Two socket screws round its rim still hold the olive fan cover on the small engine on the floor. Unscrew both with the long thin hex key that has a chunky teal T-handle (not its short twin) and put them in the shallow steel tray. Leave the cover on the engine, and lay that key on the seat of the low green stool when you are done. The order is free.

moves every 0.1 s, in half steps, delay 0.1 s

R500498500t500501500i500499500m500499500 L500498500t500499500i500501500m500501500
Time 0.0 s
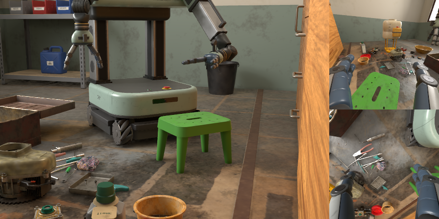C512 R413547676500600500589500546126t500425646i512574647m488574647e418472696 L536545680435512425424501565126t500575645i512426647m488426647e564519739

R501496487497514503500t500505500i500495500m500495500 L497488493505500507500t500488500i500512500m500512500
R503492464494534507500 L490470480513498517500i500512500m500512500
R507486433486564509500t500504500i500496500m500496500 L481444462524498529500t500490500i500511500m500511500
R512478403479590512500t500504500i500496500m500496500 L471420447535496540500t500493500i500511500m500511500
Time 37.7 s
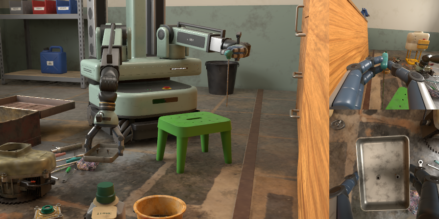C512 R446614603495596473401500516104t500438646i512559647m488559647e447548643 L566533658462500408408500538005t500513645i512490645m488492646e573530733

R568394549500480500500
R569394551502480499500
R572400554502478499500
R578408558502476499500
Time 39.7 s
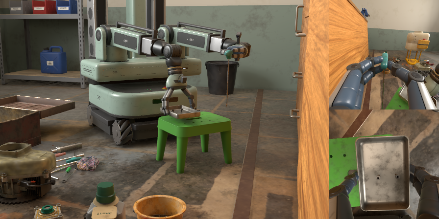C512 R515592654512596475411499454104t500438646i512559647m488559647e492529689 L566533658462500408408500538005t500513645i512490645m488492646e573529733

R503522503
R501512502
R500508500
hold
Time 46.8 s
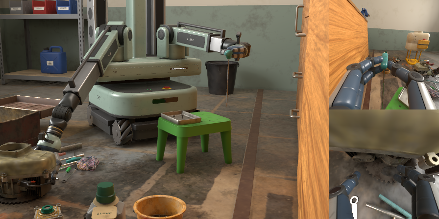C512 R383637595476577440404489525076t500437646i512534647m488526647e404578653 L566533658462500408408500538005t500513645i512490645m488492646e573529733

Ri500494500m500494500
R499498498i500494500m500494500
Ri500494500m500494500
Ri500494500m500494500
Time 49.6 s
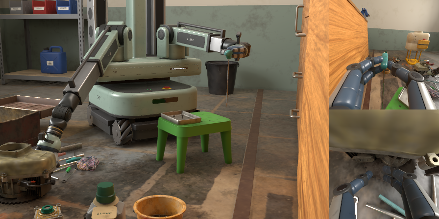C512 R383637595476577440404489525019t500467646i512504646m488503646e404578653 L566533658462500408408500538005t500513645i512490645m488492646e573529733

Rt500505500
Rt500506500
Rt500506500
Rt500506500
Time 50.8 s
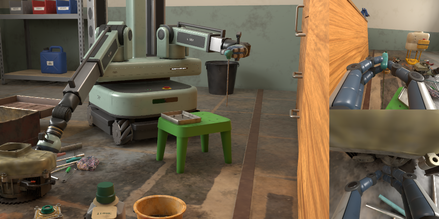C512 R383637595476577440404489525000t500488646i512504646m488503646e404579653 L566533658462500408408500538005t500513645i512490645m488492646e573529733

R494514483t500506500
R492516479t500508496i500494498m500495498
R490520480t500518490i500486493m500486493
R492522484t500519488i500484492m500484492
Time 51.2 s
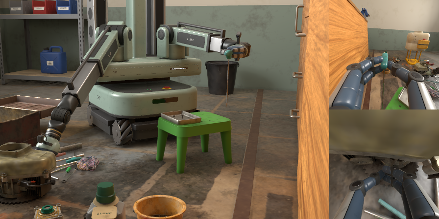C512 R383639593476577440404489525000t500494645i512503646m488503646e403581650 L566533658462500408408500538005t500513645i512490645m488492646e573529733

R493524488t500513493i500490495m500490495
R497518493t500505497i500496498m500496498
R499510496t500498501i500502501m500502501
R499504498t500499500
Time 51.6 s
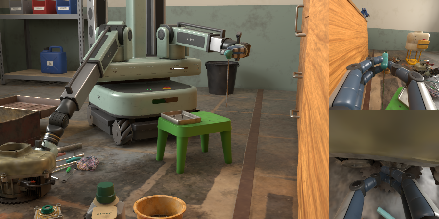C512 R381643590476577440404489525000t500496644i512501645m488501645e402584648 L566533658462500408408500538005t500513645i512490645m488492646e573529733

Ri500501500
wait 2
R502498499
R504500500
R506502500
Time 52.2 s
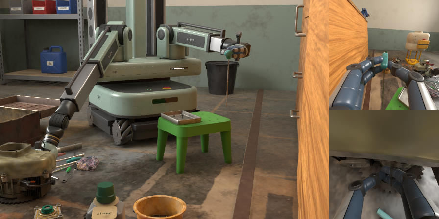C512 R381644590476577440404489525000t500494644i512503646m488503646e402585648 L566533658462500408408500538005t500513645i512490645m488492646e573529733

R507502502i500499500
Rm500499500
Rm500498499
hold
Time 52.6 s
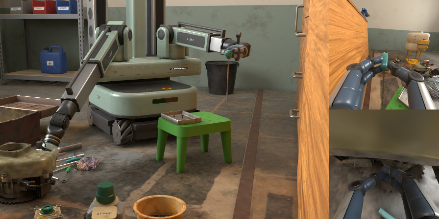C512 R382644590475576440404489525000t500494644i512502646m488505647e403585648 L566533658462500408408500538005t500513645i512490645m488492646e573529733

Rm500497499
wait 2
R504504500
R506504500
R511504500
R515504499
R516504498
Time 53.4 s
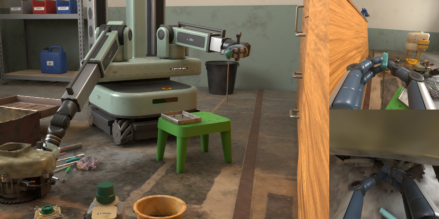C512 R383644590475576440404489525000t500494644i512502646m488507647e404585648 L566533658462500408408500538005t500513645i512490645m488492646e573529733

R516504498
R516504498
R519504499i500498500m500493498
R519504499
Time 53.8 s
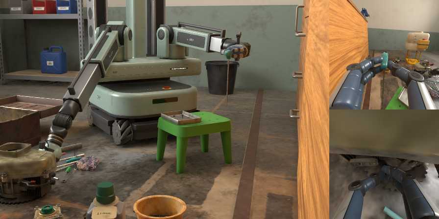C512 R385644590475576440404488525000t500494644i512502646m488510649e406585648 L566533658462500408408500538005t500513645i512490645m488492646e573529733

R521504498
R520506497i500498499
R522506496
R520506497
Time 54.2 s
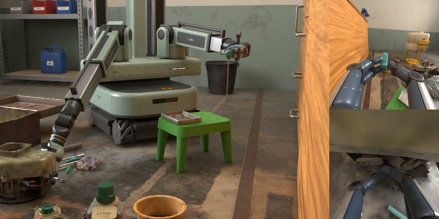C512 R387643590475576440404488525000t500494644i512502646m488517651e408585647 L566533659462500408408500538005t500513645i512490645m488492646e573529733

R518506497m500483494
hold
hold
hold
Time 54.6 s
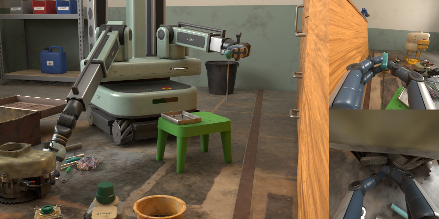C512 R389643590474576441404488526000t500494644i512502646m488520652e409584647 L566533659462500408408500538005t500513645i512490645m488492646e573530733

hold
R493504498
R478502500500500496500
R462502502498510488500
R456500504495518482500
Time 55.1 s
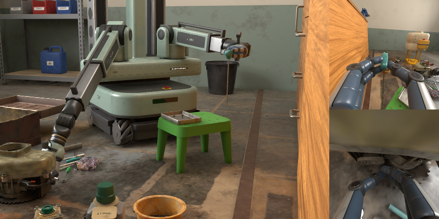C512 R386644590475577441404489527000t500494644i512502646m488510649e406584647 L566533659462500408408500538005t500513645i512490645m488492646e573530733

R456500504494518485500
R461500504 L500498500
R474504504499504496500i500500499m500498499
R485506501m500499499
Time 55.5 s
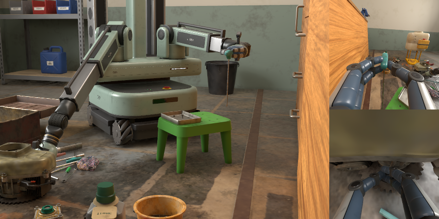C512 R380644591476577441406496534000t500493644i512501646m488503646e402584648 L566533658462500408408500538005t500513645i512490645m488492646e573529733

R492510501
R496510500i500502501
R496510501
R496510501i500503502
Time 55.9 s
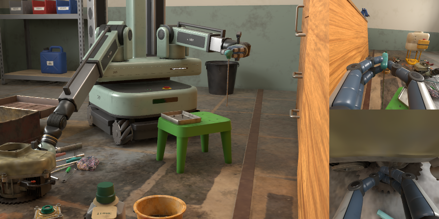C512 R379644591476577441406497534000t500492644i512499644m488501645e401585648 L566532659462500408408500538005t500513645i512490645m488492646e573529733

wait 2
R496504501t500502499
R496498501
R496494501t500501499
R496490501i500503501
Ri500503501
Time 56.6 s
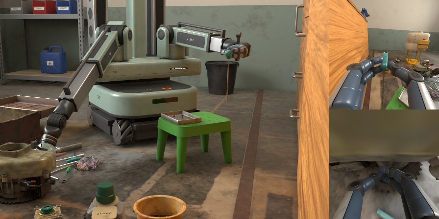C512 R379644591476577441406497534000t500492644i512500645m488502645e400584648 L566533658462500408408500538005t500513645i512490645m488492646e573529733

hold
hold
hold
Ri500516504
Rt500502500i500517504
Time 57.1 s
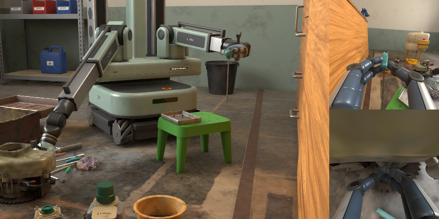C512 R379643591476577441406497534000t500492644i512501645m488502646e400584648 L566533658462500408408500538005t500513645i512490645m488492646e573529733

R497494497i500522507
Rt500502500i500522506
Ri500522505
Rt500502500i500522505
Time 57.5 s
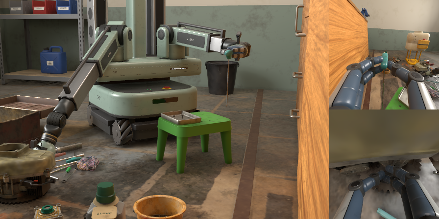C512 R379643591476577441406497534000t500493644i512513649m488503646e400584648 L566533658462500408408500538005t500513645i512490645m488492646e573529733

Ri500522504
Ri500522503
R496500501i500523503
Ri500523502
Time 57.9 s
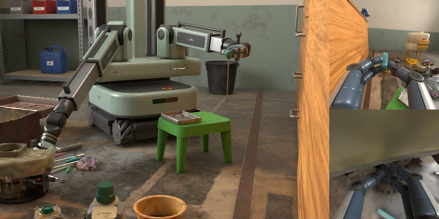C512 R380643591476577441406497534001t500494645i512521651m488503646e400583648 L566533658462500408408500538005t500513645i512490645m488492646e573529733

Ri500523501
hold
Ri500521500
Ri500521500
R495498508i500522501
R498492518i500523501
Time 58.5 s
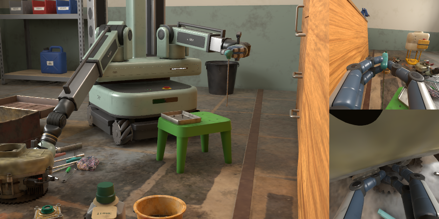C512 R380643590476577441406497533003t500495644i512526651m488503646e401584648 L566533658462500408408500538005t500513645i512490645m488492646e573529733

R502482533502506499500
R509470550502508499500i500517498
R511468558503516497500i500509496
R506474549505522496500i500508496 L500498500
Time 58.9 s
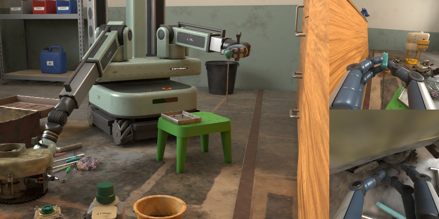C512 R380641595475577442406497535014t500495645i512548652m488503646e401581651 L566533658462500408408500538005t500513645i512490645m488492646e573529733

Ri500506496
R500492511504510499500i500502497
hold
R500498500
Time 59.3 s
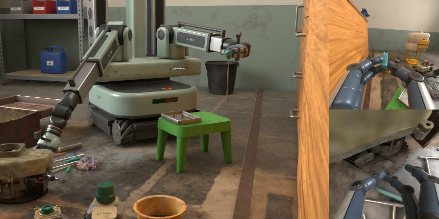C512 R381638601472579446410498544017t500494645i512554648m488503646e404578655 L566533658462500408408500538005t500513645i512490645m488492646e573529733

hold
R500498500t500484500i500508500m500510499
Rt500483501i500511499
Rt500473505i500515497m500520505
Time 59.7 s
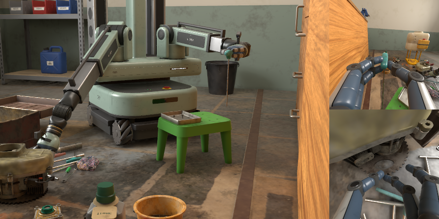C512 R381638601471579447410497544034t500483645i512560647m488509645e404577655 L566532658462500408408500538005t500513645i512490645m488492646e573529733

Rt500473503i500514497m500521505
Rt500474501i500511497m500522504
Rt500479500i500509498m500522502
Rt500486500i500507498m500523500
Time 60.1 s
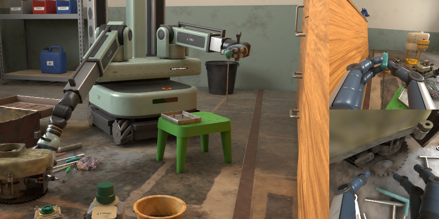C512 R381638601471579447410497544085t500453648i512575643m488534651e404577655 L566532658462500408408500538005t500513645i512490645m488492646e573529733

Rt500490501i500506499m500523499
Rt500491500i500506498m500523497
Rt500491499i500506498m500522495
Rt500491499i500506498m500522493
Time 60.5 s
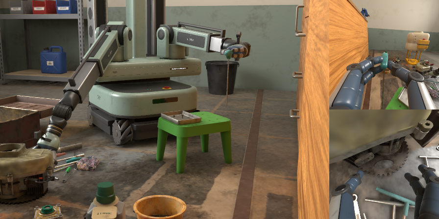C512 R381638601471579446410497544115t500440649i512582641m488562649e404577655 L566533658462500408408500538005t500513645i512490645m488492646e573529733

Rt500492499i500506498m500519493
Rt500492499i500506498m500514495
Rt500491497i500504498m500510496
Rt500493498m500502501
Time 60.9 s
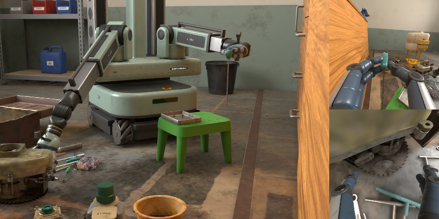C512 R381638601471579447410497544126t500429647i512590639m488582642e404577655 L566533658462500408408500538005t500513645i512490645m488492646e573529733

Ri500511491m500509496
Rm500515490
Ri500509493m500517488
hold
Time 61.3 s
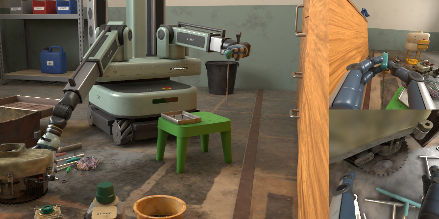C512 R381638601471579446410497544126t500425646i512600631m488596634e404577655 L566533658462500408408500538005t500513645i512490645m488492646e573529733

hold
hold
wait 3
R499498503502506499500
R496498506504512499500
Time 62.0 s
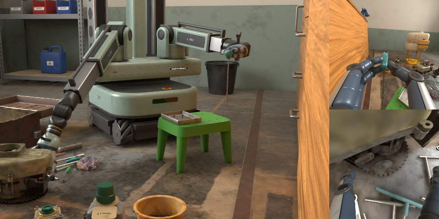C512 R381638601471580447411497545126t500425646i512602630m488602630e404577655 L566533658462500408408500538005t500513645i512490645m488492646e573529733

R492496512507524497500
R489496517509534495500
R486494520510542494500
R484494521511544496500
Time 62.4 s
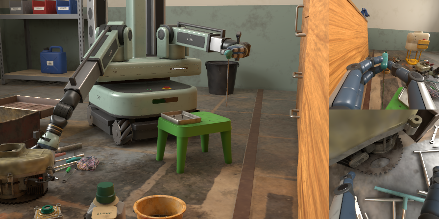C512 R379638603466582454417497556126t500425646i512602630m488602630e405576653 L566533658462500408408500538005t500513645i512490645m488492646e573529733

R484494521513544495500
R484494521513544495500
R486494520512544493500
R486494520513544495500
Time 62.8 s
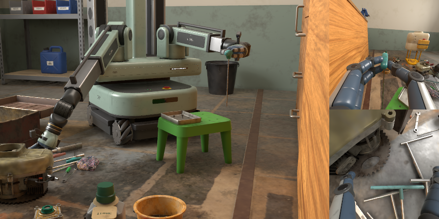C512 R376637608459586471436495577126t500425646i512602630m488602630e407573647 L566533658462500408408500538005t500513645i512490645m488492646e573529733

R484496521513544495500
R484498519513544495500
R483506513510542494500
R482518505510538494500
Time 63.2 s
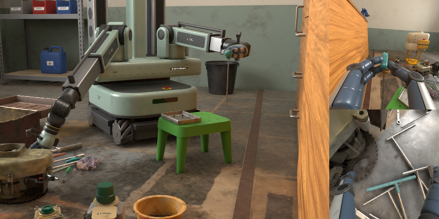C512 R374637611456589486454491588126t500425646i512602630m488602630e406572643 L566533658462500408408500538005t500513645i512490645m488492646e573529733

R486526497507526497500
R490528491
R495524491
R498518494
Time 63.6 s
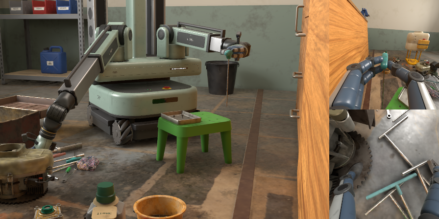C512 R372642611457590496467489594126t500425646i512602630m488602630e404576635 L566533658462500408408500538005t500513645i512490645m488492646e573529733

R499510496
R499506498
R500504500
R500504500
